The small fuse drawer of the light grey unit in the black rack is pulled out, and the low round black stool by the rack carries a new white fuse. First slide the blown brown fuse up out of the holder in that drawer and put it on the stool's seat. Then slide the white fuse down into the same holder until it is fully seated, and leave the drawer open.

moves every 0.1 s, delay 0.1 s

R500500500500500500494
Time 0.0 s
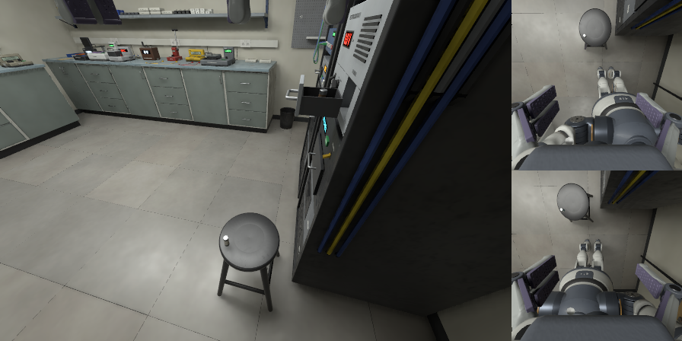C541 R529500288500600500597500475120e569473242 L479500294500600500597500475120e423473270

R501501504501500500500
R502503510503500499477
R505507523506500498500
R507512537510500497476
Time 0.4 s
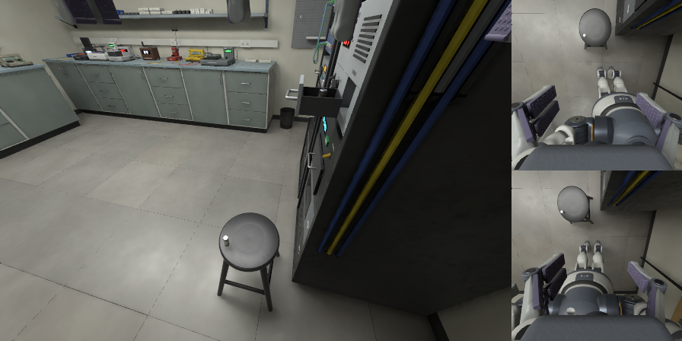C541 R530501291501600502597499475097e569473243 L479500294500600500597500475120e423473270

R510515549513501497500
R511518556516501496470e501508514
R512518559517501496500
R512519561518501496474
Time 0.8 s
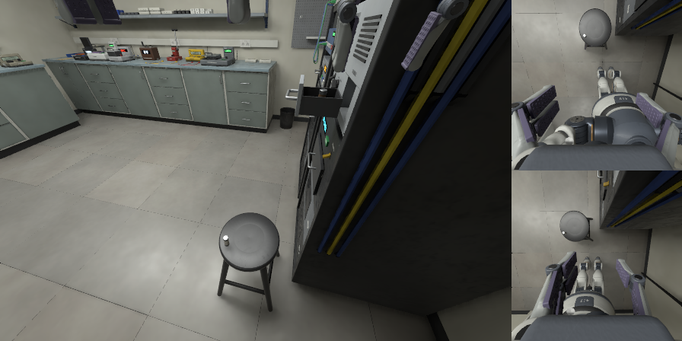C541 R534508312507598521597499474057e568476249 L479500294500600500597500475120e423473270

R512518561518501496500
R512518561518500495500e499511516
R512517561518500495500e499513518
R512518561518500495500e499513519
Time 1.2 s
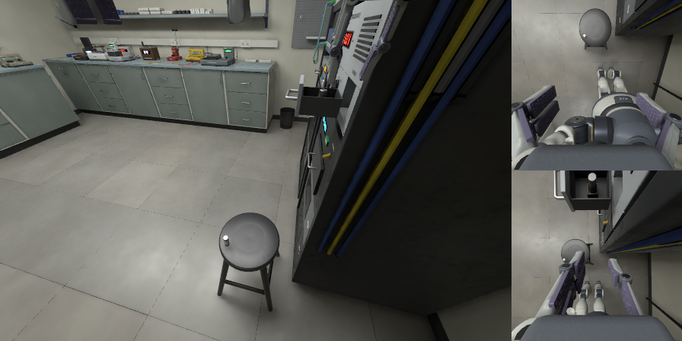C541 R539514332512591539596499473040e567479254 L479500294500600500597500475120e424473270

R512518562519501496500e497515518
R512518561519501496500e495516520
R512517561518500496500e493519521
R512518560518500495500e491522523
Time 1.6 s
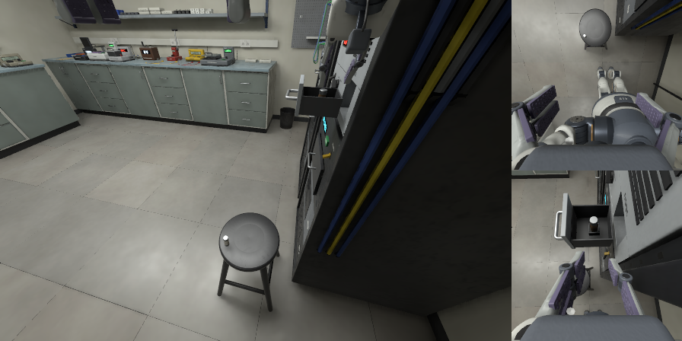C541 R544522358518578559596500472040e564487264 L479500294500600500597500475120e423473270

R511516555517500496500
R509513546514500497500
R506509533511500498500
R504505520507500498500
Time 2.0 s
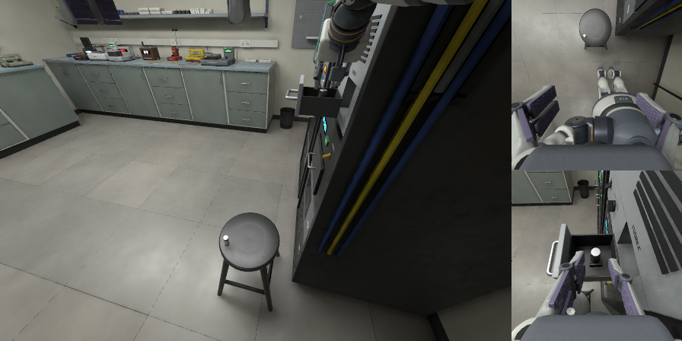C541 R548527376521566572596500471040e560495272 L479500294500600500597500475120e423473270

R502503510505500499500
R501500505
hold
R500500501
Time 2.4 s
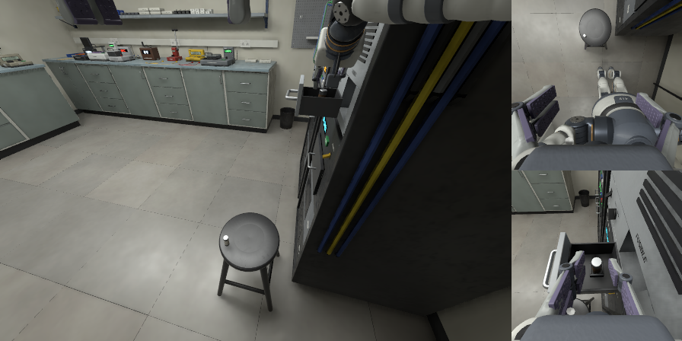C541 R549528379522563574596500471040e559497273 L479500294500600500597500475120e423473270

hold
hold
R500501501
R501503503
R502508506
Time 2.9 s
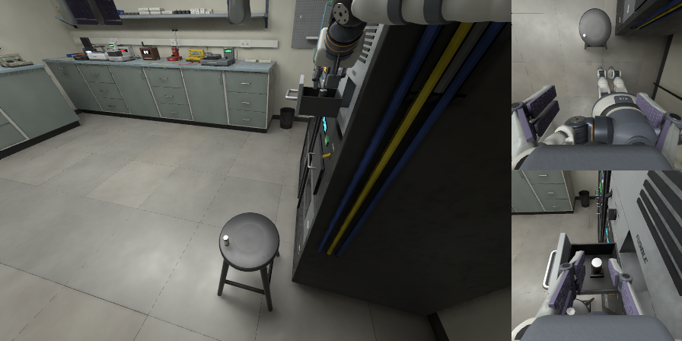C541 R549528379522563575596500471040e559497273 L479500294500600500597500475120e424473270

R503513510500500499500
R504517513
R503518512
R502517508
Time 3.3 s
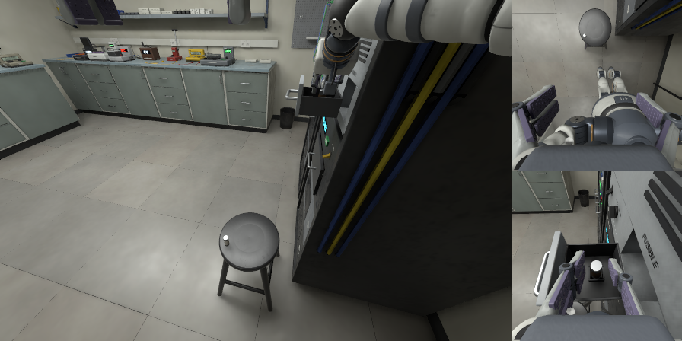C541 R550534383523563574596500471040e558502276 L479500294500600500597500475120e424473270

R501515503
R500512501
R500508500
hold
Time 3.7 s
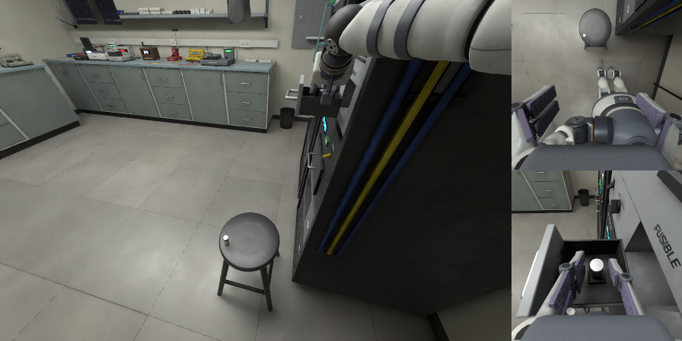C541 R550539384523563575596500471040e558503277 L479500294500600500597500475120e424473270

hold
R500499500500500500460
R500500500
hold
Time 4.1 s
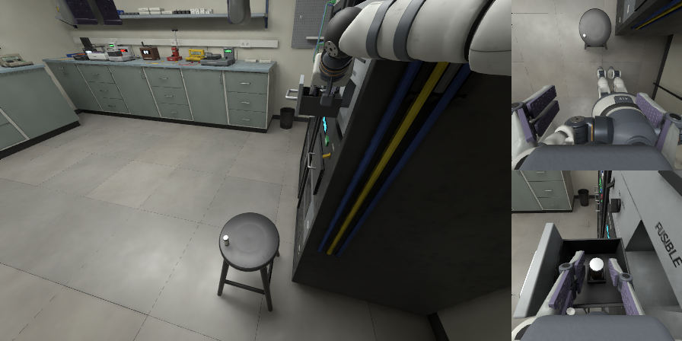C541 R550539384523563575596500471040e558503277 L479500294500600500597500475120e423473270

hold
hold
hold
hold
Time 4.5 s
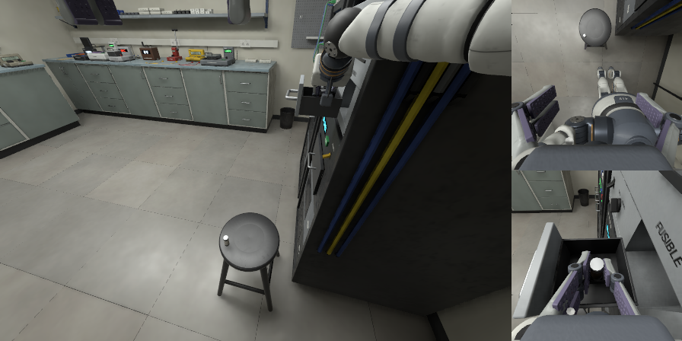C541 R550539384523563575596499471021e558503277 L479500294500600500597500475120e423474270

hold
R500494500
R500489500
R500481499
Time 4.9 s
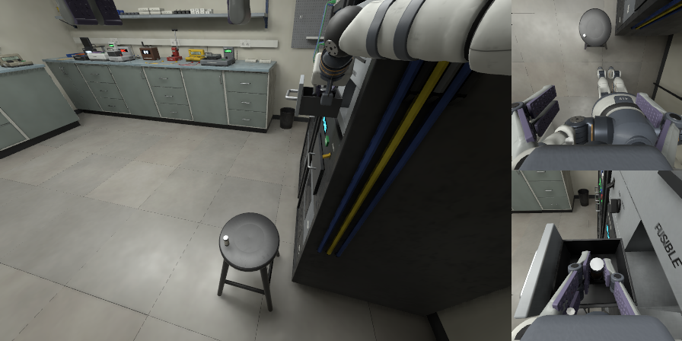C541 R550538384523563574596500471021e558503277 L479500294500600500597500475120e423473270

R500476498
R498470493
R496469488
R496474488e502487492
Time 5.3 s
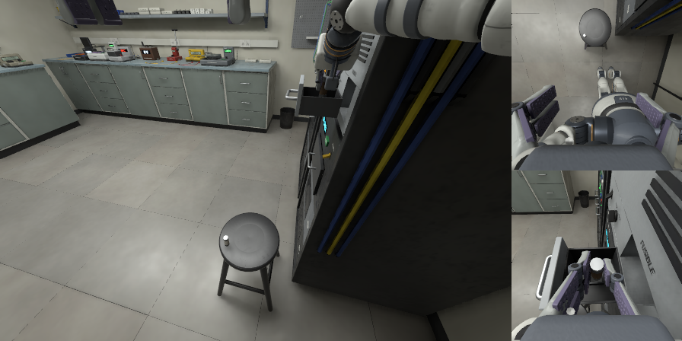C541 R550529383523563575596500471021e556501276 L479500294500600500597500475120e423473270

R497482490e503491495
hold
R500497499
R500499500
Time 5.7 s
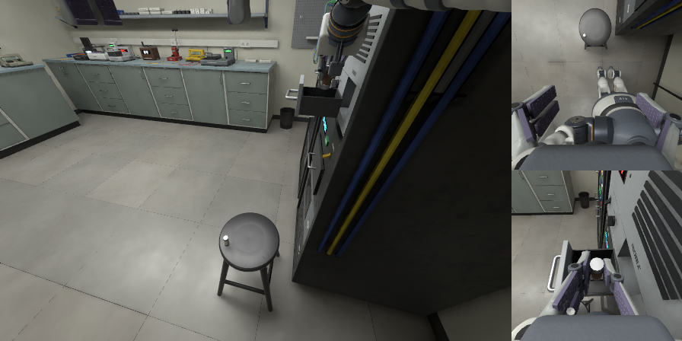C541 R549522379523563574596500471021e557497273 L479500294500600500597500475120e423473270

hold
hold
R498500495
R496500487
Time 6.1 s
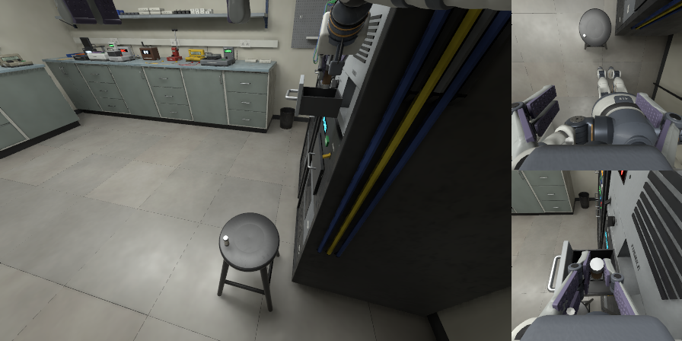C541 R549522379523563574596500471021e557497273 L479500294500600500597500475120e423473270

R492499473
R489500461
R485504452e516469468
R481510449498499501500e512473470
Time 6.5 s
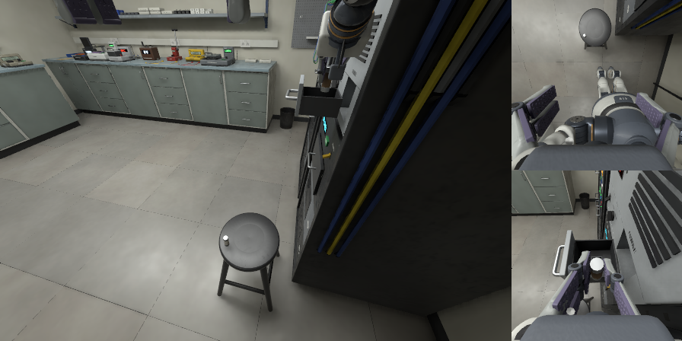C541 R544522366523561576596500471021e563485263 L479500294500600500597500475120e423473270

R477522454498497501500e508480476
R473533463498495501500e501487485
R472544477498493500500e496497498
R472551488498491500500e492504508
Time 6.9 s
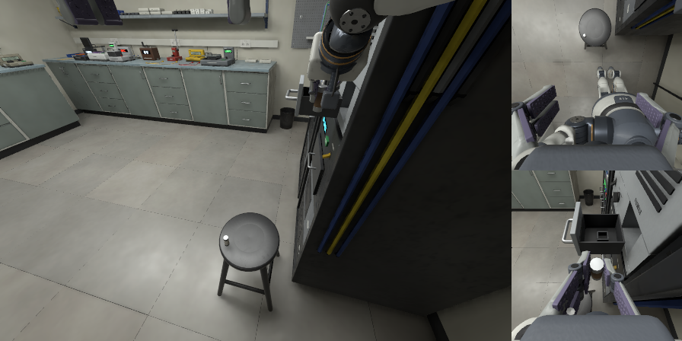C541 R536531353519562576597500476021e565480256 L479500294500600500597500475120e424474270

R473555496499490500500e490510516
R473554498500490501500e488514519 Le500501501
R473553499500491500500e487517521
R472552498500490500500e488521523
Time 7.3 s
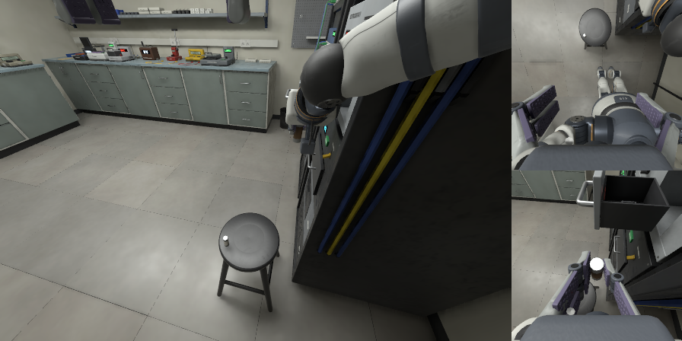C541 R526551350510563577599500488021e561483260 L478500293500600500597500475120e423474270

R472555499499490500500
R473554499500490501500
R474553500500491501500
R473553499500490500500
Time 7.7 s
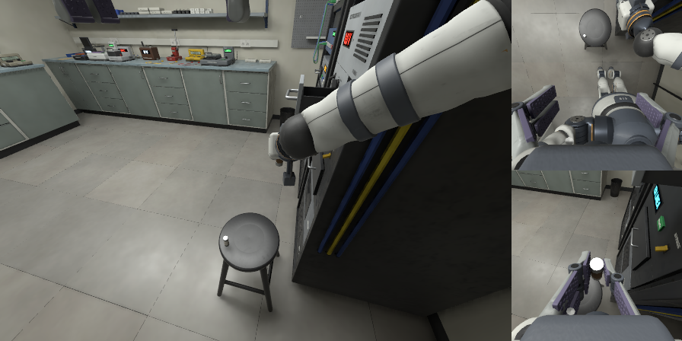C541 R515572350500563578600500500021e556492270 L478500293500600500597500475120e423473270

R473554499500490500500
R473554499501490500500
R474554499501491501500
R474553499500490500500
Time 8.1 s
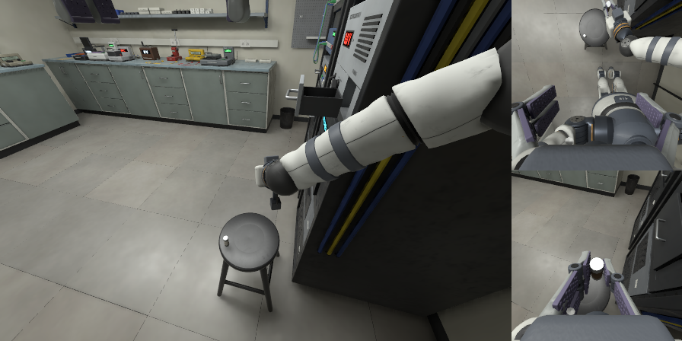C541 R504595350489563577599500514021e551512281 L478500293500600500597500475120e423473270

R476549500500491500500
R478543500500492500500
R484532499501494501500
R490520500501496500500
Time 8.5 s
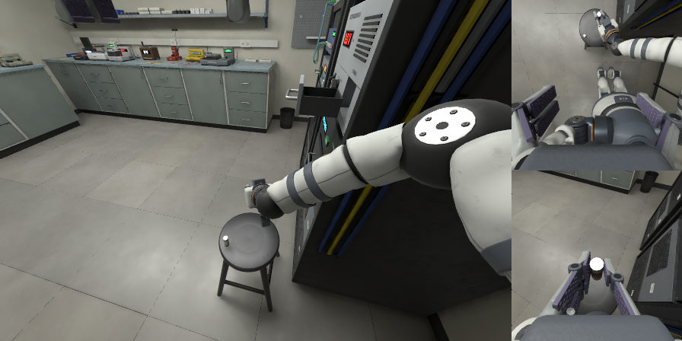C541 R496611350482564575597500523021e548524284 L478500293500600500597500475120e423473270

R496509501
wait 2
R500500500
R500500500
R500503500e505506501 L500502501
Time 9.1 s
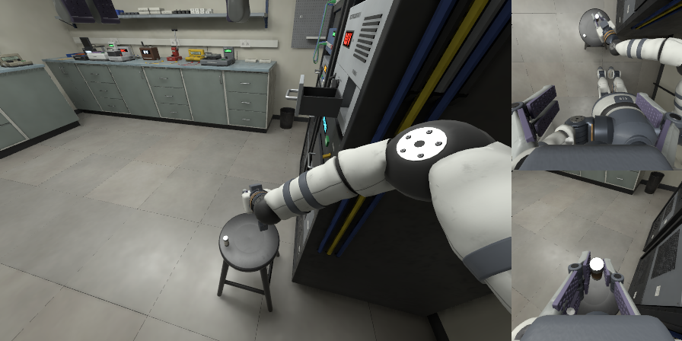C541 R494615350480563575597500526021e547530285 L478500293500600500597500475120e423474270

R500509499499500501500e509513505 L501507503499500500500e500504505
R500516498498500501500e513521509 L502513505498500501500e499513515
R499523497e514527514 L502519505e498524527
R500524499499500500500e514531517 L501524504498500500500e497534534
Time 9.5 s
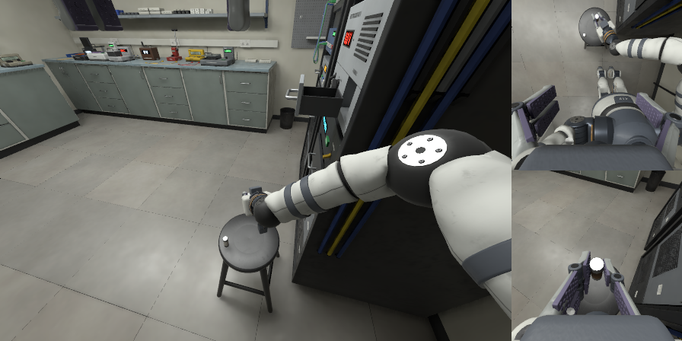C540 R493618347480565574597501526021e550535285 L478502292499600498597500475120e423476273

R500527500e513534517 L502536511495500501500e500541538
R500527501e512537515 L505551521491500502500e504544540
R500525502e510534512 L506553524489500502500e506542536
R500523502e508530510 L505548520490500502500e506538529
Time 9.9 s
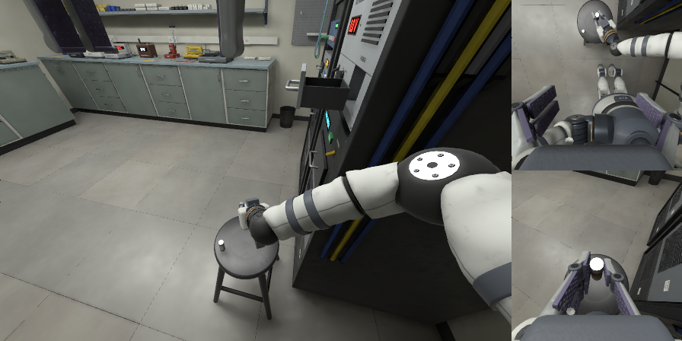C541 R491619337480565573597501526021e553539282 L478508289497599490597500475120e421482278

R500519501e507526509 L503539513493500502500e505534521
R500519500501500500500e506526508 L503537511494500502500e505533518
R500520501e505527507 L503538511494500501500e504534518
R500521502501500500500e504527506 L502536510495500501500e504533516
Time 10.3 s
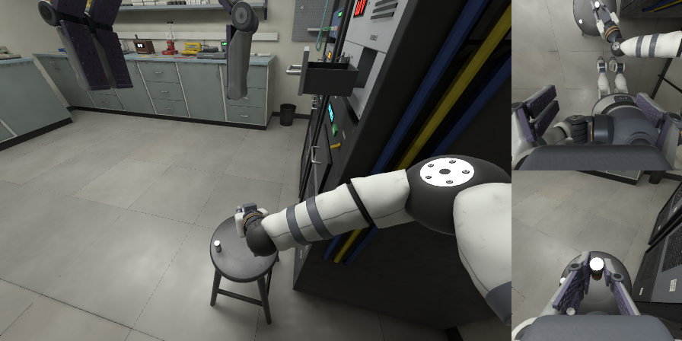C541 R490617332480565573597501526021e553537280 L478513289495598481597500475120e422483280

R500521501e504526505 L502536509495500501500e503532514
R500520500501500500500e504525505 L502533507496500501500e503531512
R500521501e504526504 L502533507496500501500e503531512
R500521501e503526504 L501531506497500501500e503530511
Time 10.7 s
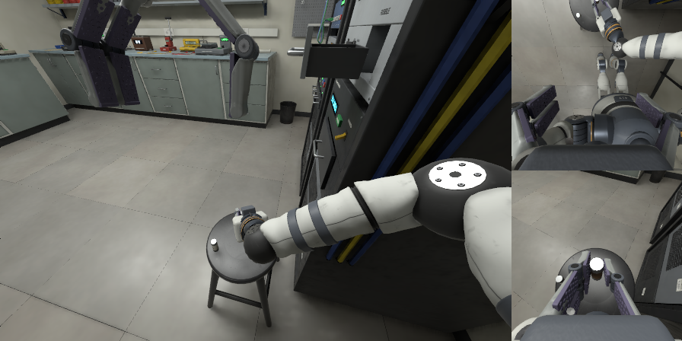C541 R489615329480564574597501526021e554539278 L478517289494596474597500475120e422487283

R500522501e503526504 L501531506496500501500e503529510
R500522501501500500500e503526503 L501531506496500501500e503528509
R500522501e502527503 L502531506e503528509
R500522500e502526503 L502530505497500501500e502528509
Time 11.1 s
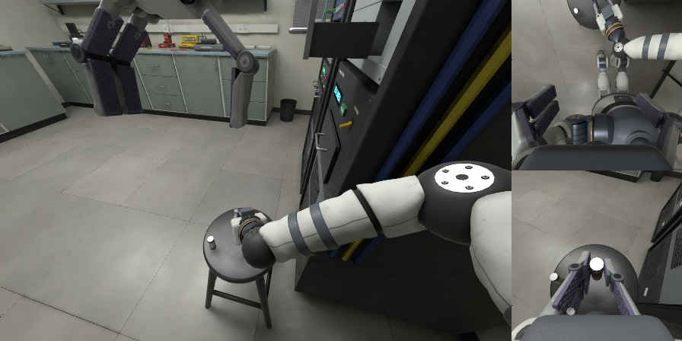C541 R488614327480564574597501526021e555539277 L477520289492595469597500475120e423489284

R500522500e502525503 L501528505e502527508
R501522501e502526503 L501528505497500500500e502526508
R500523501e502526503 L501528505497500500500e502526508
R500522500e502525503 L501527505497500501500e502526508
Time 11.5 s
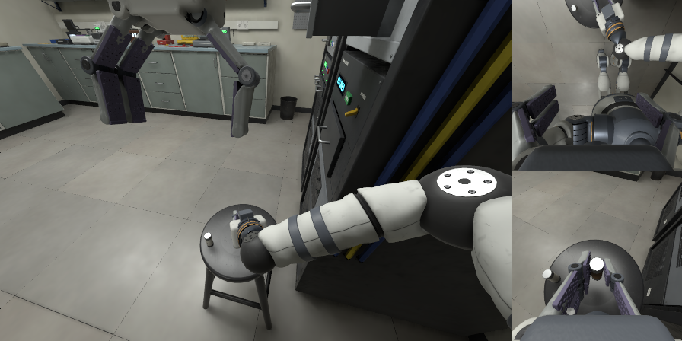C541 R488613325480564574597501526021e555540276 L478522289492594466597500475120e423490285

R500521500e502524503 L501526505498500501500e503525507
R500520500e502524504 L501526505498500501500e503526507
R500518501501500500500e503524505 L501525505498500500500e503527507
R500514501e503520504 L501520504498500500500e503523507
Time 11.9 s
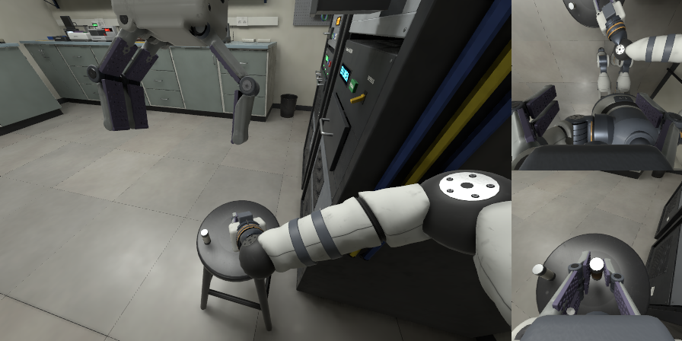C541 R487612323480564574597501526021e556540276 L477523289490592463597500475120e423491286

R500509501e502513502 L501513502e502514505
Re500506501
R500501500
L500501500499500500500
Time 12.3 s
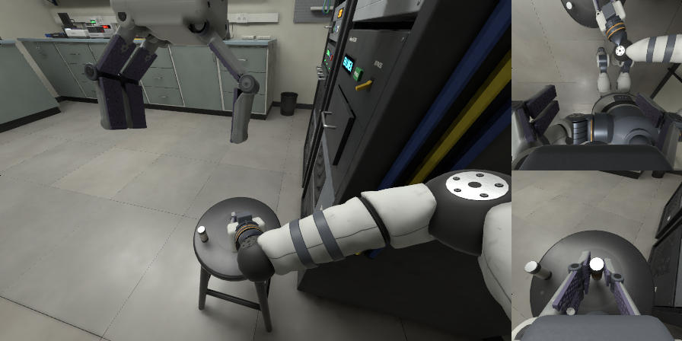C541 R487610322480563575597500526021e556539275 L477523288491592462597500475120e423490285

hold
hold
R498503506
R496506512500500499500
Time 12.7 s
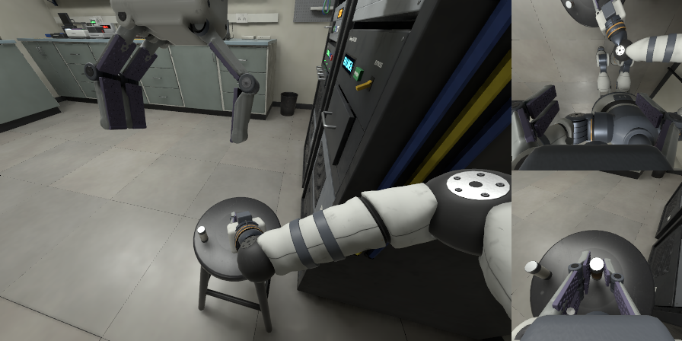C541 R487610322480563575597500526021e556539275 L477523288491592461597500475120e424490285

R495509518
R494510519
R496510516
R497510510
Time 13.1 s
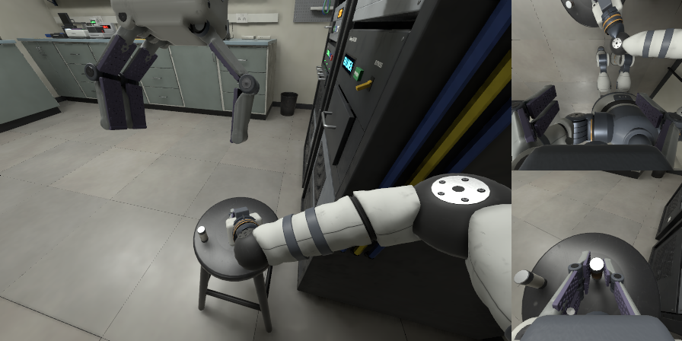C541 R485613328481563575597499526021e553541275 L477523288490592461597500475120e424490285

R499510504
R499509502500499500529
R500506500
R500503500500500500500
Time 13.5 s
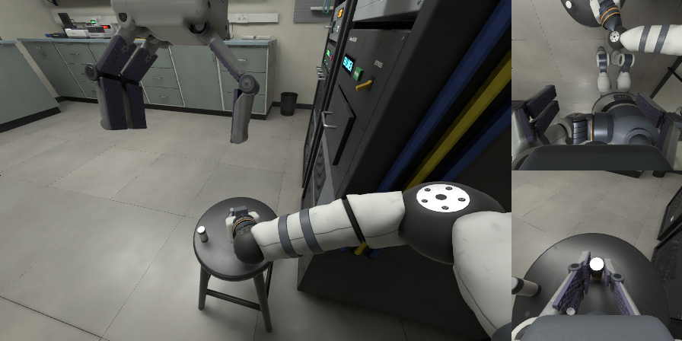C541 R484617330480563575597500526021e551543275 L477523288491592461597500475120e424490285

hold
hold
hold
hold
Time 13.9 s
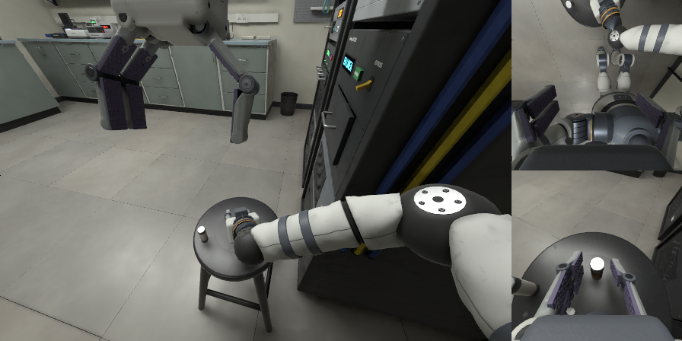C541 R484618330480563575597500526050e551544275 L477523288491592461597500475120e424490285

hold
R501495495
R503490490
R505481481
R505476475
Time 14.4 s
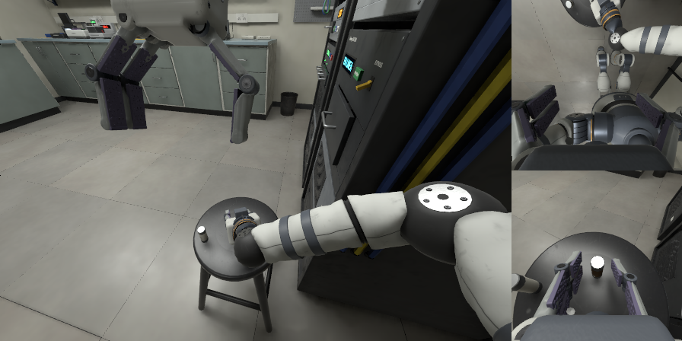C541 R485615328480563575596500526050e553541275 L477523288491592461597500475120e424490286

R495476470500498500500
R482481468500496500500
R465489467500494500500
R454495468500493500500
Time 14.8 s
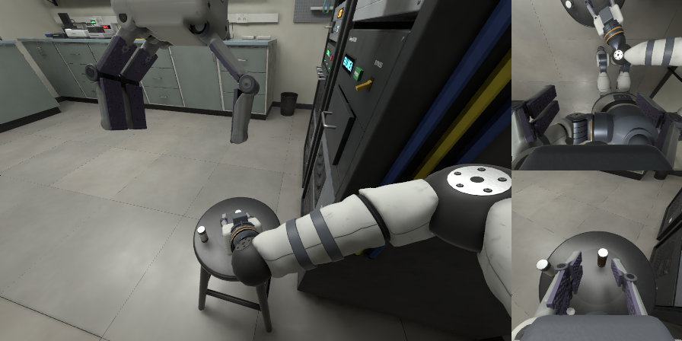C541 R482606316477563574595500530050e552536275 L477523288491592461597500475120e424490285

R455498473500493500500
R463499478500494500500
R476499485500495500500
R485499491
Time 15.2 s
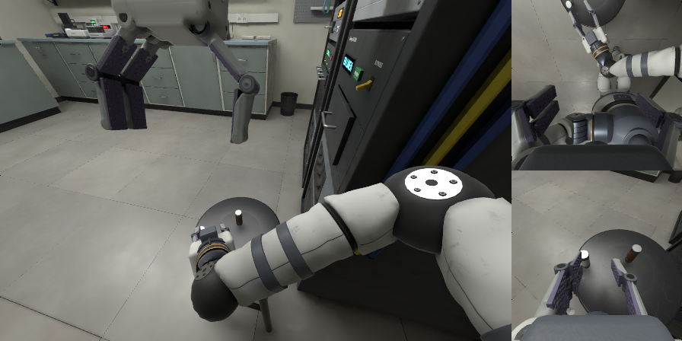C541 R466606307471563572593500538050e541538275 L477523288490592461597500475120e424490285

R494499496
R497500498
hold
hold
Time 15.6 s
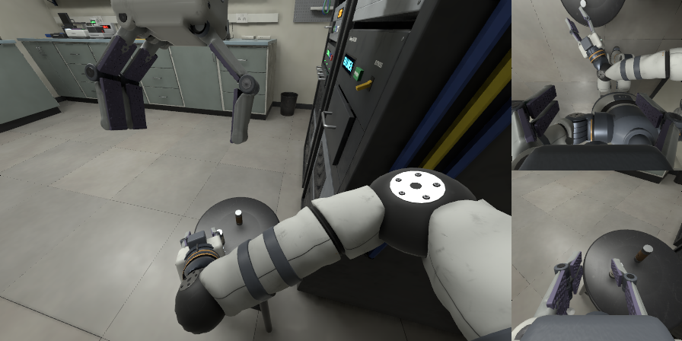C541 R463605305470563572592500539050e539538275 L477523288491592461597500475120e424490285

hold
R504498499500501500500
R509495498500503500500
R517495496500506501500
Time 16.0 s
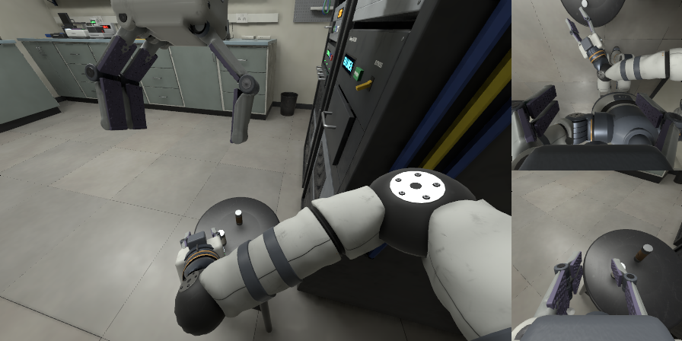C541 R464605305470563572592500538050e540538275 L477523288491592461597500475120e424490285

R524497495500508501500
R523502495500508500500
R519505496500506500500
R511506497500504500500
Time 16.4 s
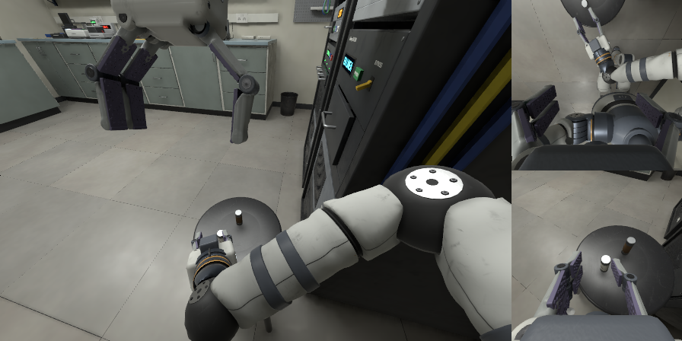C541 R472605303477563574596501529050e544538275 L477523288491592461597500475120e424490285

R507505498
hold
R502502500499501499500
hold
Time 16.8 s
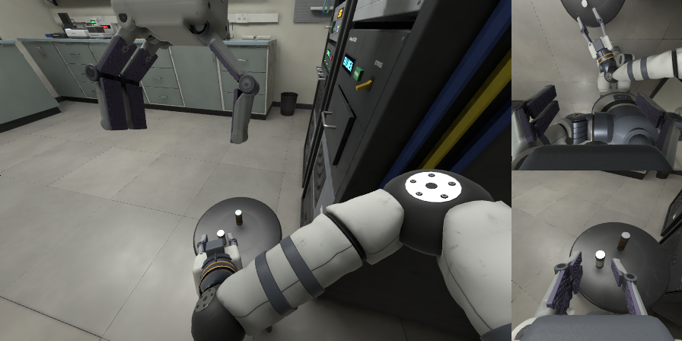C541 R474606302478563575596501527050e544539275 L477523288491592461597500475120e424490286

R500500500
hold
hold
R502504504501500500500
R503509508
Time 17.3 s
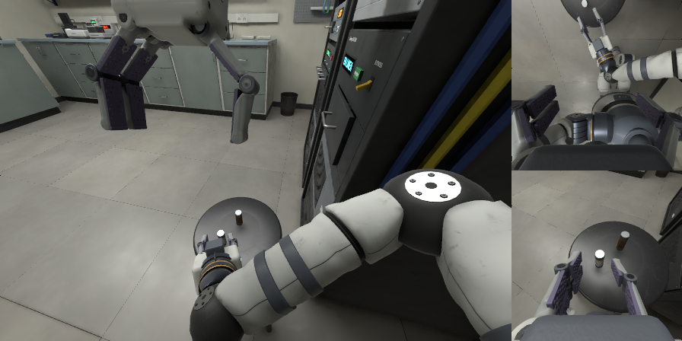C541 R474606302479563575596500527050e544539275 L477523288491592461597500475120e424490285

R502516515
R498520518
R496520519
R496516515
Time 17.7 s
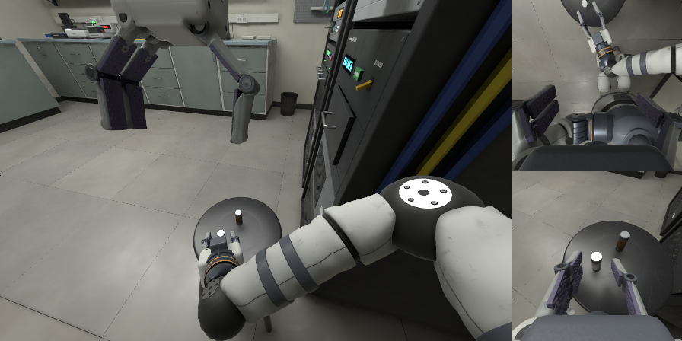C541 R474612308479563575596500526050e544543275 L477523288491592461597500475120e424490285

R497512513
R497509510
R498505506
hold
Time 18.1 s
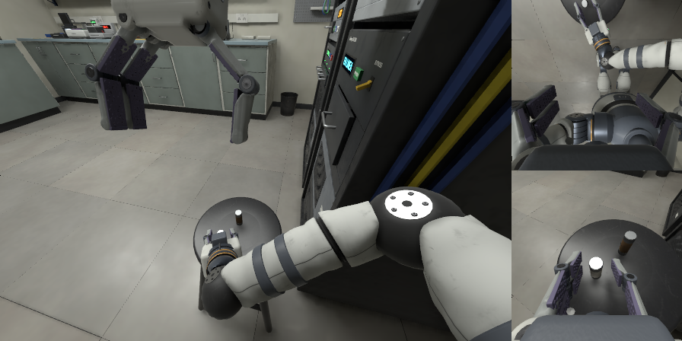C541 R473617313479563575596500527050e542545274 L477523288491592461597500475120e424490285

hold
R500500500500500501460
R500500500500500500460
R500500500500500500460
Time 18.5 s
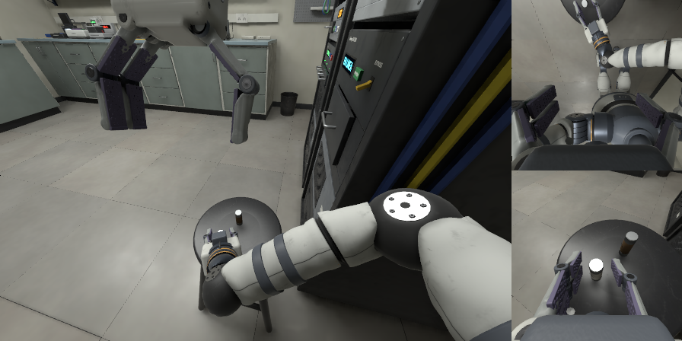C541 R473617313479563575596500527050e542545274 L477523288491592461597500475120e424490285

R500500500
R500500500500501500460
R500500500500501500472
R500500500500500500500
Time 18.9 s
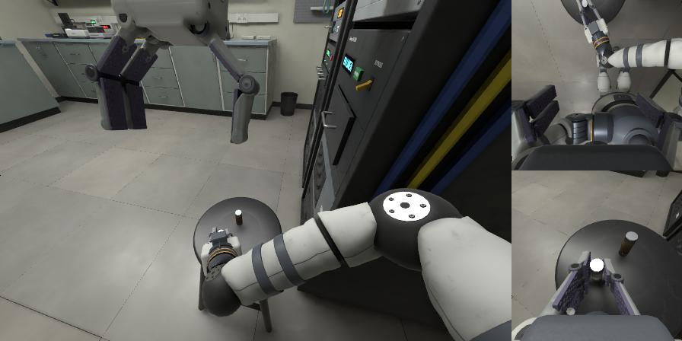C541 R473617313480563575597500526020e542545274 L477523288491592461597500475120e424490286

hold
hold
hold
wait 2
R500499500 L500499500
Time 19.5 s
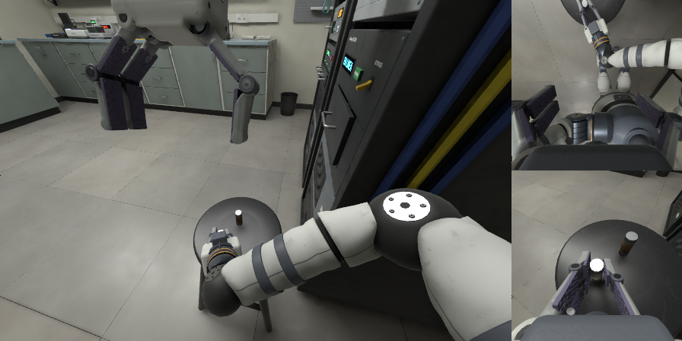C541 R473617313479563575596500527020e542545274 L477523288491592461597500475120e424490285

R500495500e499495499 L500495500e500493498
R500489500e499488498 L500489500501500500500e500486496
R500483501e498480497 L500483499e501479494
R500478500e498476497 L500478499e502475493
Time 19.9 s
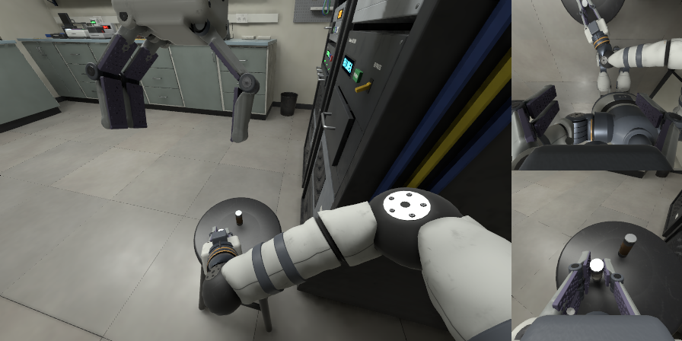C541 R473617314479562575596500527020e542545275 L477523289491592461597500475120e424490285

R500473501e499471497 L500473500e503471491
R500470500e499469497 L500470500e504469490
R500472500501500500500e499471497 L500473500e503471491
R500476500e499475497 L500477500e502473492
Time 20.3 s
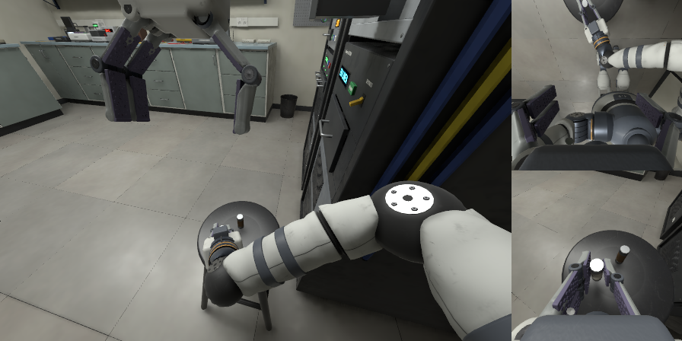C541 R474615316479562575596500527020e543543276 L478521291491592462597500475120e425488284

R500477501e499475497 L500477500e502473493
R500476501e499474497 L500476500e502472492
R500477500e499474497 L500477500501500500500e502472492
R500476500e499474497 L500477500e502472492
